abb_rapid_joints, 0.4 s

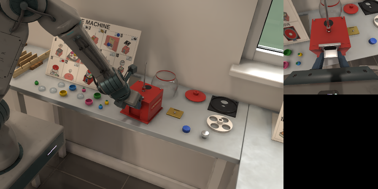R joints -20 20 23 130 92 17 52, 370 379 84, 12 63 -76, 99 -17 1, 41. Torso joints 395. Base. Camera 667 -444 718, -25 79 -56, 93 35 7
MoveAbsJ [-19.6,19.8,23.0,130.2,91.7,17.1,51.7], vmax, fine, tool0;
g_MoveTo 41.4;
Set_torso [395.1];
Set_base [0.0,0.0,0.0];

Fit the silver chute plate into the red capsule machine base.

MoveAbsJ [-24.2,26.8,18.0,131.3,115.2,19.3,25.8], vmax, fine, tool0;
g_MoveTo 31.4;
Set_base [0.1,0.0,0.0];
